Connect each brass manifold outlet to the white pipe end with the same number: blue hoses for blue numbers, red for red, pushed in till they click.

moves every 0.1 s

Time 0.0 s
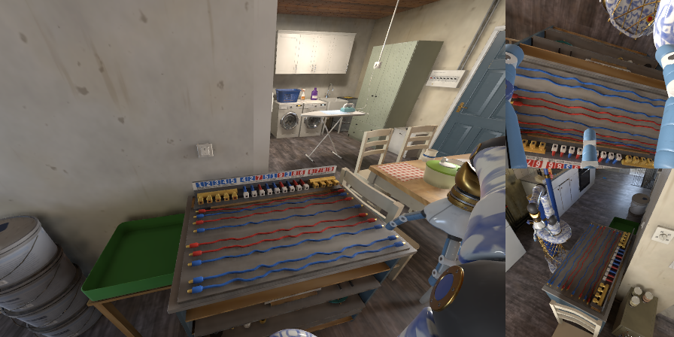C531 R604597312500600500400500505142t500418647i571541647m429541647e544540258 E502531

hold
E497510
E490535
E482564
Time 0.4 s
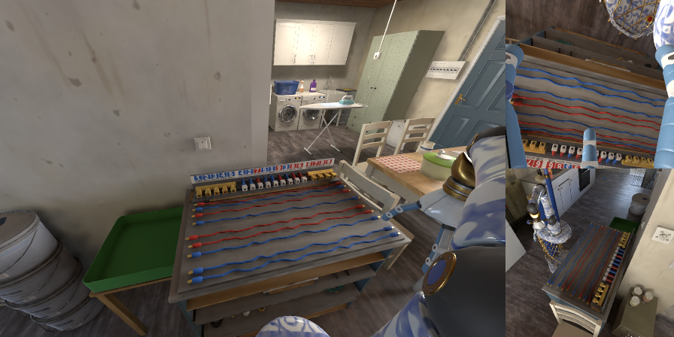C535 R602596314500600500400500503142t500418647i571541647m429541647e543539259 E501534

E477583
E478579
E485555
hold
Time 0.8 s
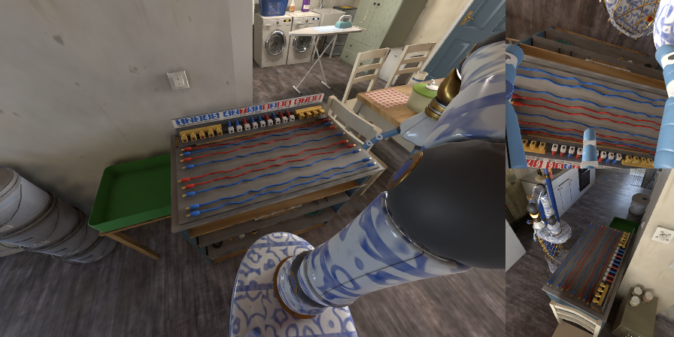C553 R594589325500600500400500494142t500418647i571541647m429541647e540532265 E496552

hold
hold
hold
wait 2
B501499501
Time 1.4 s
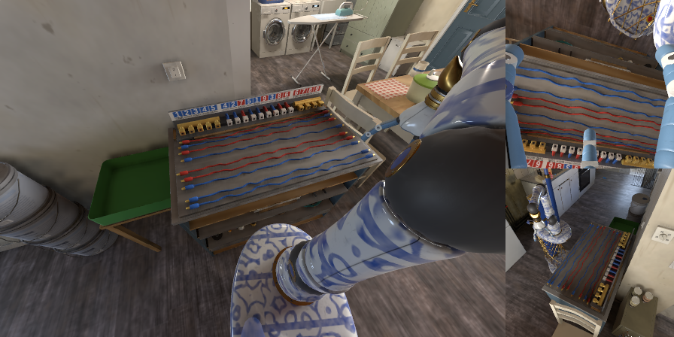C554 R594589326500600500400500494142t500418647i571541647m429541647e540532266 E496553

B505493507
B513482520
B523470534
B532461545
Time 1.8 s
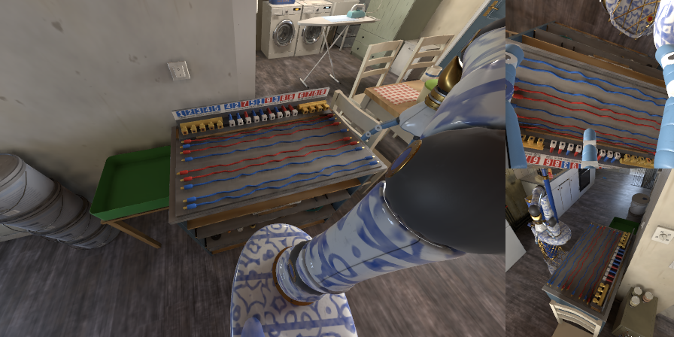C554 R594589326500600500400500494142t500418647i571541647m429541647e538532264 E496553

B536456550
B537454552
B534457548
B529464540
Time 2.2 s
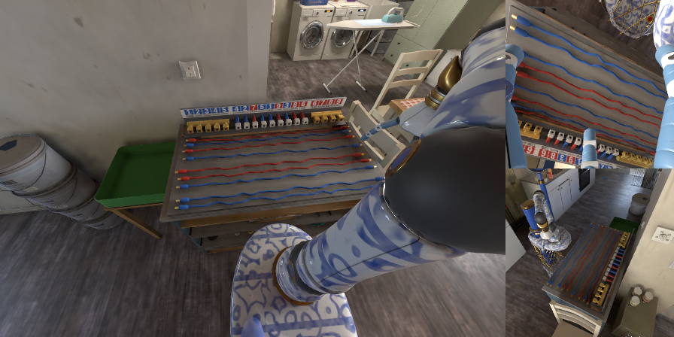C554 R594589326500600500400500494142t500418647i571541647m429541647e540532266 E496553

B520475528
B509488514
hold
hold
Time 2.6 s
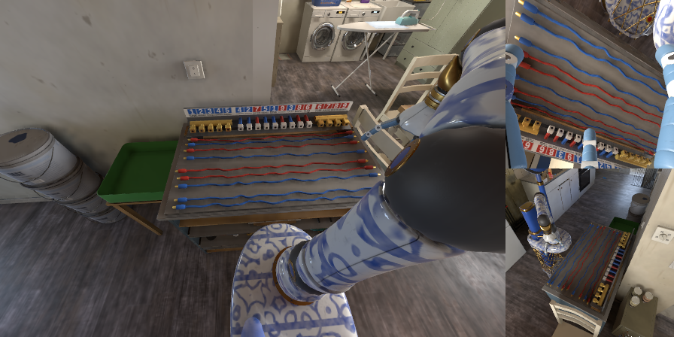C554 R594589326500600500400500494142t500418647i571541647m429541647e540532266 E496553

hold
hold
hold
hold
hold
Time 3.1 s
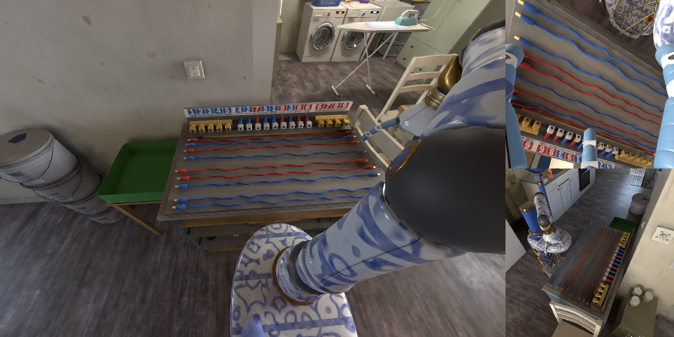C554 R594589326500600500400500494142t500418647i571541647m429541647e540532266 E496553

R492501512t500504500i496498500m504498500
R484503521t500510500i492495500m508495500
R487502518t500512500i490494500m510494500
R495501507t500510500i491495500m509495500
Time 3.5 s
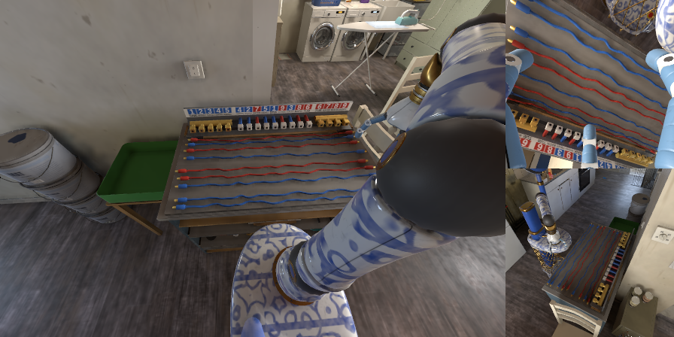C554 R590590332500600499400500494126t500429647i561535647m439535647e539532269 E496553

Rt500507500i491495500m509495500
Rt500505500i491495500m509495500
Rt500505500i491495500m509495500
R496500506500498500500t500506500i491495500m509495500
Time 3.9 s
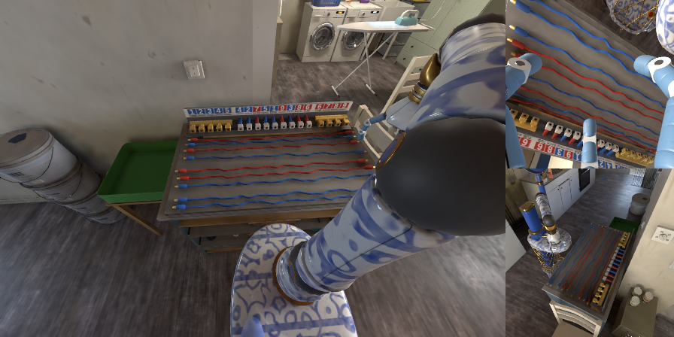C554 R589590332500600500400500494105t500437647i551529647m449529647e539532269 E496553

R482503524501491498500t500507500i491495500m509495500
R460508549501481496500t500508500i491495500m509495500
R431515570502471495500t500508500i490494500m510494500
R398524581504462495500t500508500i490494500m510494500
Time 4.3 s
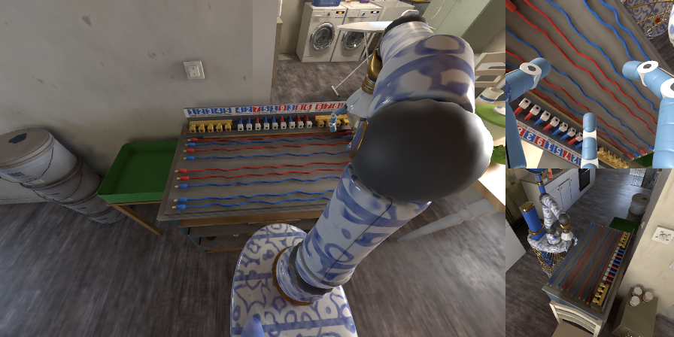C554 R569594355505600502407505463081t500446647i540523647m460523647e535533276 E496553

R363533579505454497500t500508500i490494500m510494500
R332542562505449500500t500508500i489494500m511494500
R310549534504447503500t500511500i489494500m511494500
R302552498503447507500t500512499i490494499m510494499e458515523
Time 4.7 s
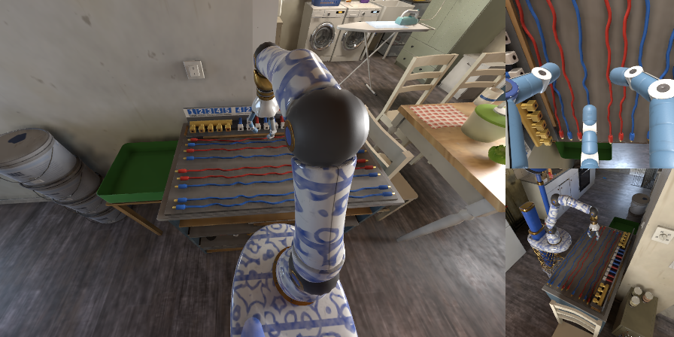C554 R499612376501600509455509411054t500458647i527516647m473516647e520537290 E496553

R310551464502451511500t500513499i495497499m505497499
R334545439499457513500t500513500i497498500m503498500
R366536427498465512500t500503500i495497499m505497499
R403525433497474511500t500515494i477487489m523487489
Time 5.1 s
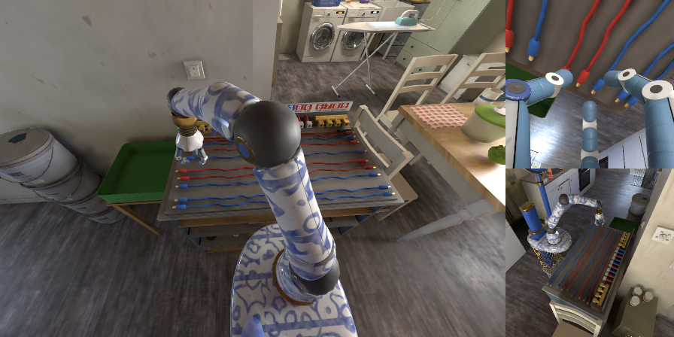C554 R436630352483599503509504400037t500470646i521512646m479512646e503544296 E496553

R441514452498483508500t500503500i499500500m501500500
R473506476499492505500t500512497i489494495m511494495
Rt500497503i512507505m489507505
Ri509505503
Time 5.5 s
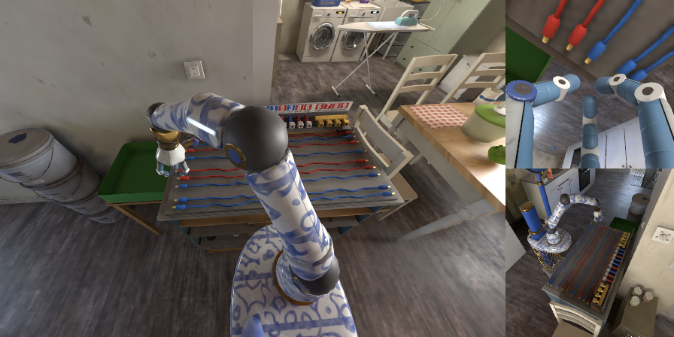C554 R424633343478598499519504402023t500478645i515509644m485509644e499546295 E496553

hold
Rm495502501
R500505504
R500513509
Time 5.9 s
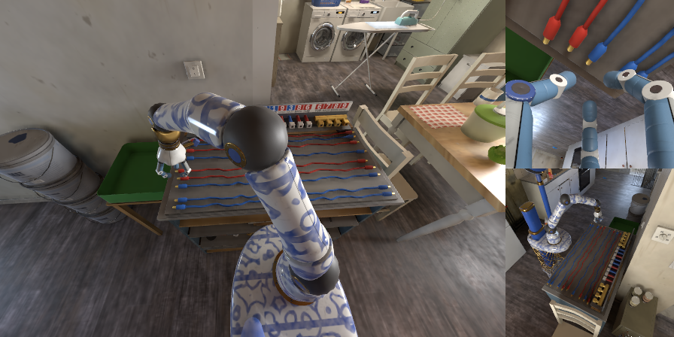C554 R424634344478597499519504402036t500474647i522513646m478513646e499546296 E496553

R499522515499499500500
R499527520
R499526520
R499520515
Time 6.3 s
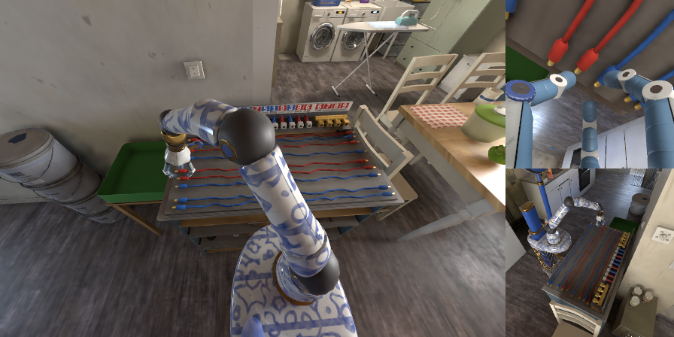C554 R424644351478597498520502402036t500474647i522513646m477513646e496552302 E496553

R500511509
hold
hold
hold
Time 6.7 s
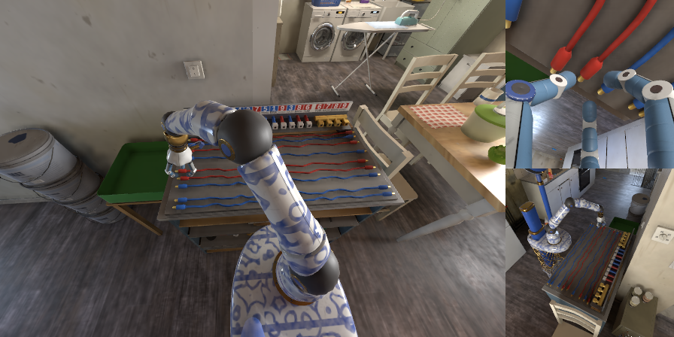C554 R424646353477597498520503402036t500474647i522513646m477513646e495554305 E496553

R499508498500499500500
R498517496
R498523496500499500500
R498522497
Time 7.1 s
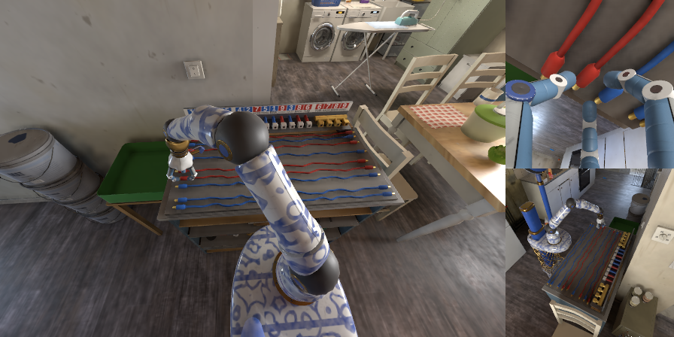C554 R423653352478597498521503402036t500474647i522513646m477513646e493555306 E496553

R499518499
R500513499
R501507500
R500503500i501500501
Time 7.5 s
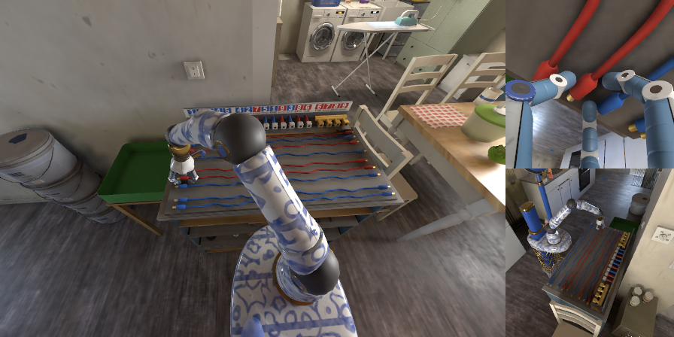C554 R423658351478597498521503402034t500474647i520512645m477513646e492557307 E496553

hold
Ri503501502
Rt500503500i502500502m502499500
R499503500t500505500i499499502m504498500
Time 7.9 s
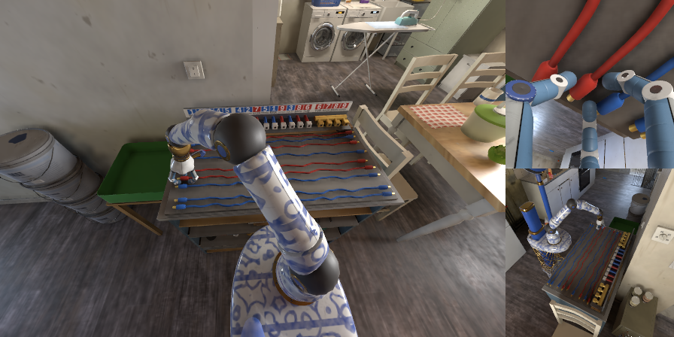C554 R423657351478597498521503402033t500476647i520512645m478512646e492557307 E496553

R499504500t500505500
Rt500505500i499499502m504498500
R498505500t500505500i498499501m504498500
Rt500505500i498498501m504498500
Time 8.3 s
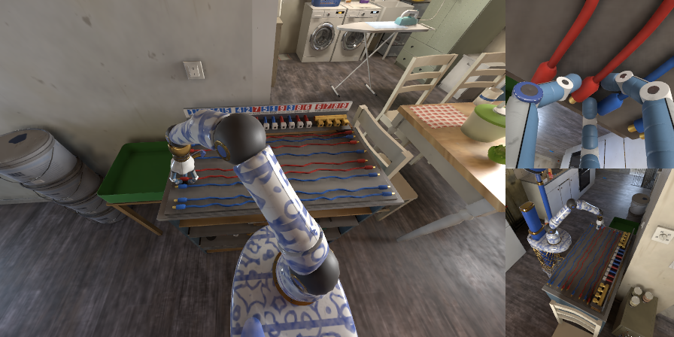C554 R423658351478598498521503402025t500481647i519512645m483510647e492557307 E496553

R497506500t500500499m504498500
Rt500499499m499500500
hold
R497506501m499500500
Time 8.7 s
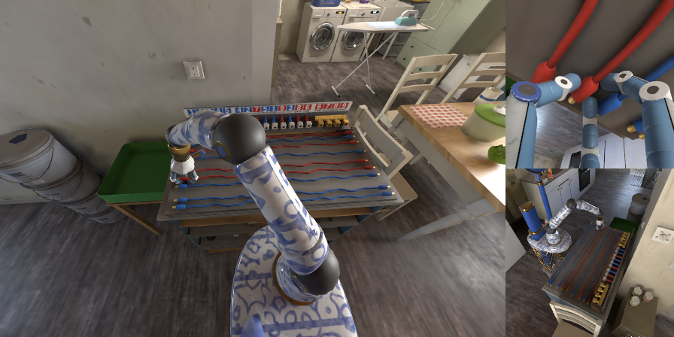C554 R423658351478598498521502402025t500480647i519511645m483510647e492557307 E496553

Ri502501501m502499499
Rt500518491i481489490m523487486
Rt500533478i464478471m539477465
Rt500541467i457475455m543474449
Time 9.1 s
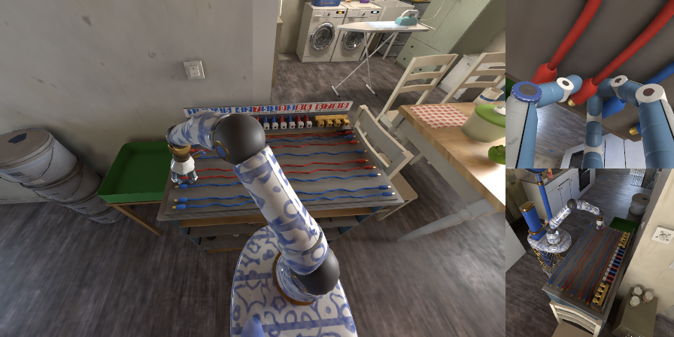C554 R423658351478598498521503402012t500482645i510510642m498510640e492557307 E496553

Rt500540468i463475458m534474457
Ri464476460m529473461
R499495499
R499481499
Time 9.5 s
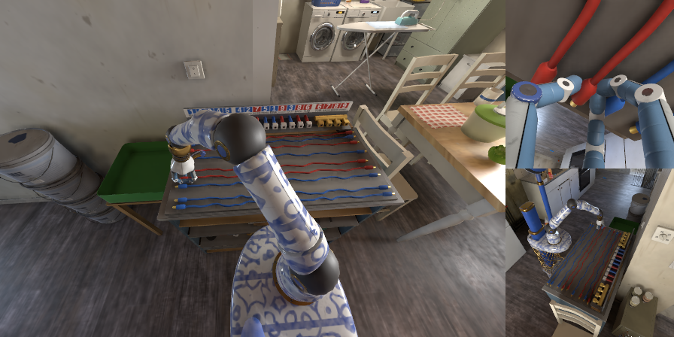C554 R423657351478597498521503402012t500483645i511509641m501510639e492557307 E496553

R506464502t500538471i465477464m527474465
R519453504t500534476i468480471m523476472
R535459508500505500500t500532479i471481475m521478476
R549475511499516500500t500535475i467479469m524476470
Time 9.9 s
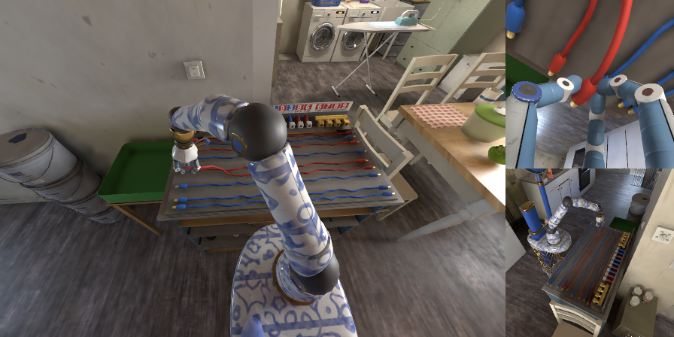C554 R433641354477597500516503401012t500482645i511509642m501510639e500550303 E496553

R558489513499522500500t500538471i464477463m527474464
R562495515499522500500e526482483
R564497515500520500500t500534476i468480471m523477472
R564498515500520499500t500530481i472482477m518479479
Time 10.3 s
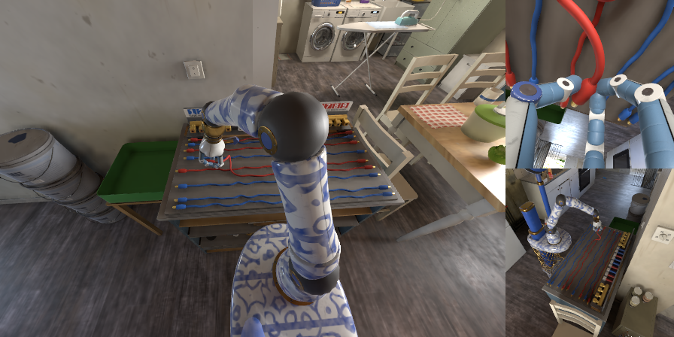C554 R459639360477597506485503401012t500482645i511508642m501510639e512541296 E496553

R565498515500519499500
R565498515499519499500
R564497515499519500500
R564497515500520500500t500534476i468480471m522477473
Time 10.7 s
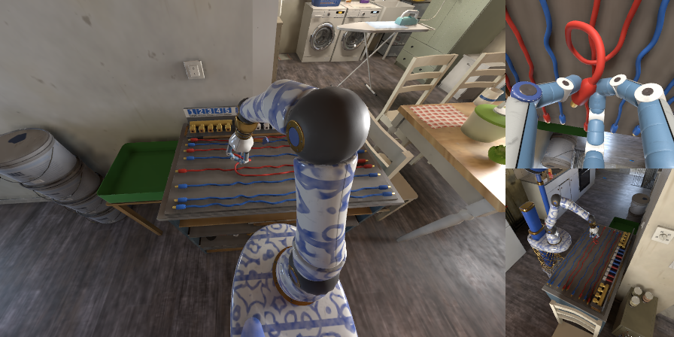C554 R485638366479597512458502409012t500482645i511508642m501509639e521538292 E496553

R565497515500519499500t500531480i472482476m519479478
R564498514500519499500t500532478i470481474m520478476
R564498515500519499500t500536474i466479468m524476470
R564497515500520499500t500539470i463478462m527474464
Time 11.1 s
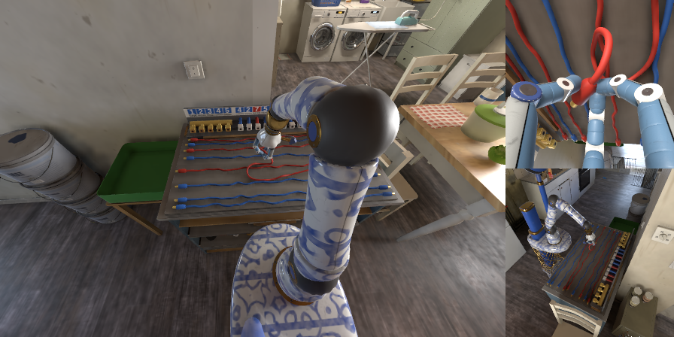C554 R512637372483597517435502424012t500482645i511508642m501510639e528536290 E496553

R564497515500520499500t500536474i466479468m524476470
R564497514500519500500t500539470i464478462m526474464e507503508
R564497515500519500500
R563497515500519499500t500535474i466480468m523476470
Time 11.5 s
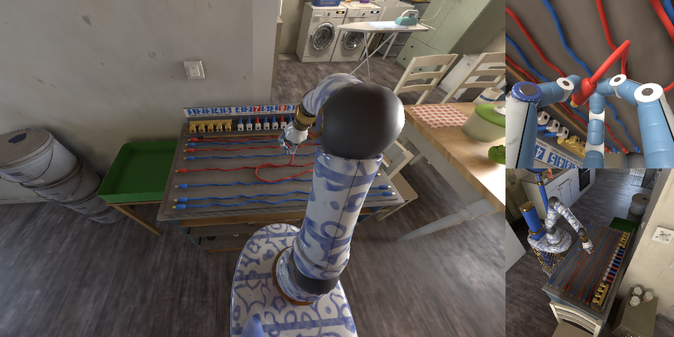C554 R539635378488597521416502445012t500482645i511508642m501510639e531537293 E496553

R564498515500520499500
R564497515500520499500t500539470i464478462m526474464
R562499518500520499500t500540468i462477459m528474461
R558503522501522499500
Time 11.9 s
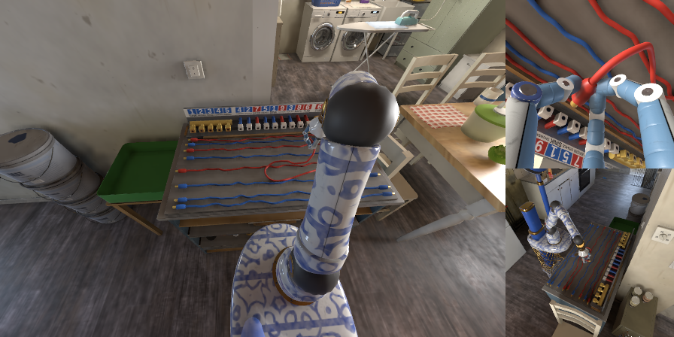C554 R566635385495597523404502472012t500483645i511508642m501510639e537541302 E496553

R548511531501518500500
R533520542
R517528552
R504532555501500499500e506543547
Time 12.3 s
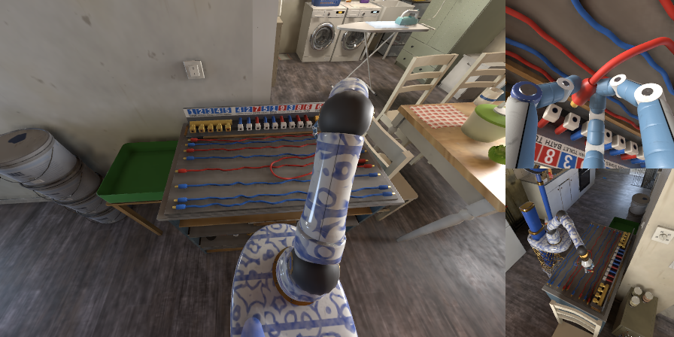C554 R578644403498597523401501484012t500483645i511508642m502510639e543553318 E496553

R497528549
R495521539
R496512525
R497505512
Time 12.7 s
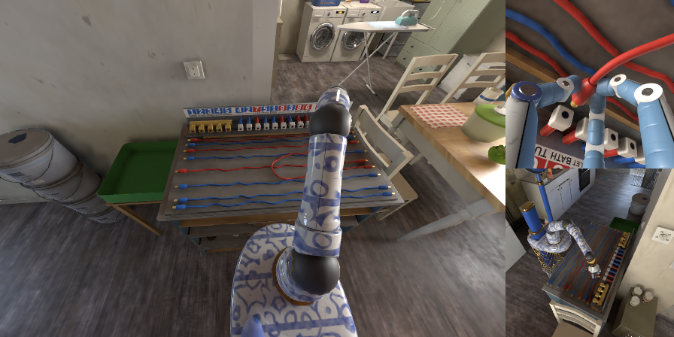C554 R577652417498597523401502484012t500483645i511508642m502510639e545568331 E496553

hold
hold
hold
hold
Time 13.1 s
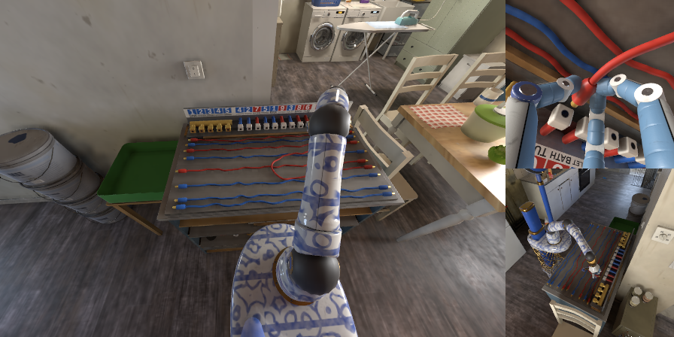C554 R577652417498597524401502484012t500483645i511508642m502510639e545568331 E496553

hold
hold
hold
R498499505500504500500
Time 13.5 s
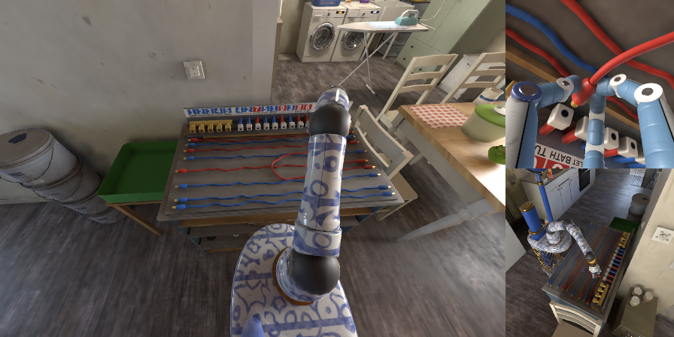C554 R577652417498597524401502484012t500483645i512508642m502510639e545568331 E496553

R496498511499509500500
R495498514499509500500
R496499514499507500500
R497499514500504500500
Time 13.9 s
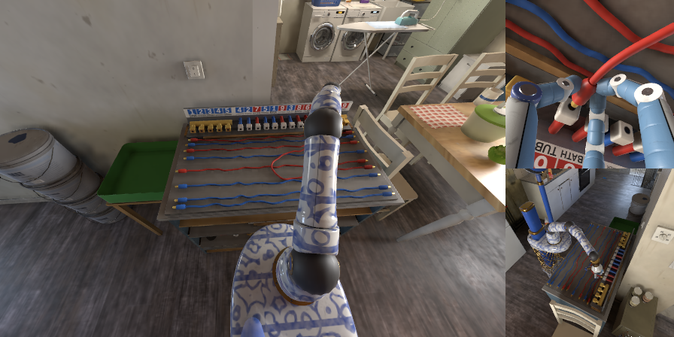C554 R575651423501597523400502496012t500483645i512508642m502510639e543573335 E496553

R498499514
R500500508
R500499504
hold
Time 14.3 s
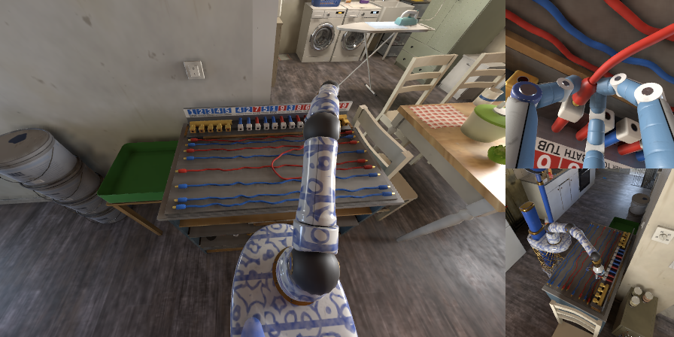C554 R575651426501597522400502497012t500482645i512508642m503509639e544577337 E496553

hold
R498500506501502500500
R497500509501505500500
R496500511501506500500
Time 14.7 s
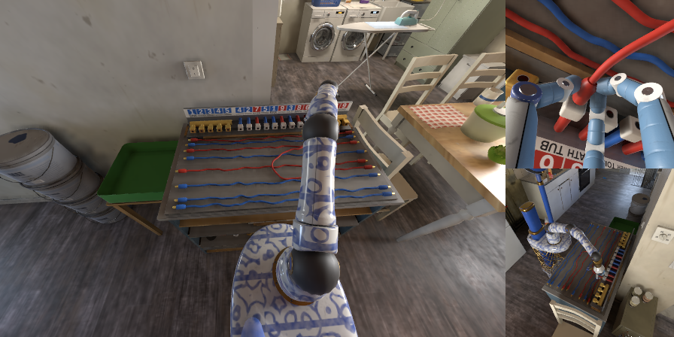C554 R575651427502597522400502501012t500482645i513507642m503509639e544579338 E496553

R496499510500506500500t501540468i460479459
R495499513501506500500
R495500514501505500500i461478460
R496500513502503500500
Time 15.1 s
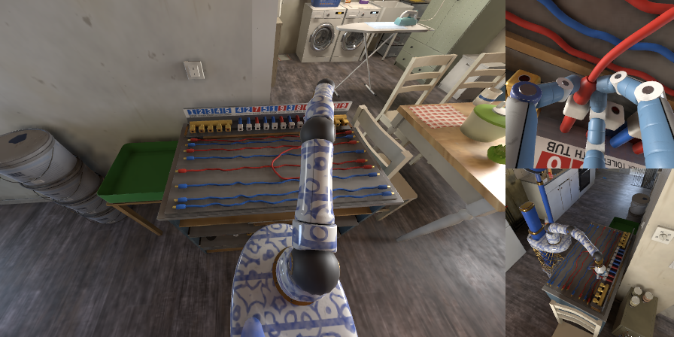C554 R574651429505598521401503510013t500482645i515506642m505508638e544583340 E496553

hold
Rm523475464
hold
R496500508501499500500t500533478i465483472m520483475
